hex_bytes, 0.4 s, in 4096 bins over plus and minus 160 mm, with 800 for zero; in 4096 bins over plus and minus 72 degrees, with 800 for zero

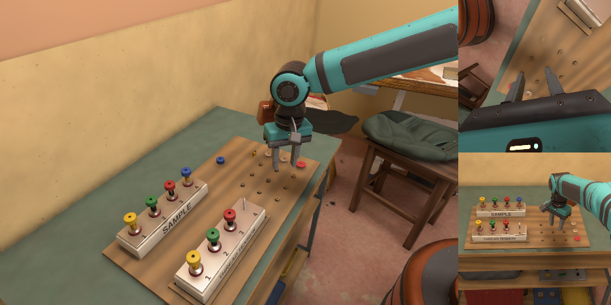R 129 465 579, 0 100 0, -98 0 -21, 41. Camera 1279, -3 59 81, 100 4 0

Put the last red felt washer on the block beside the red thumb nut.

6CF62C88D7FE7F8630A02
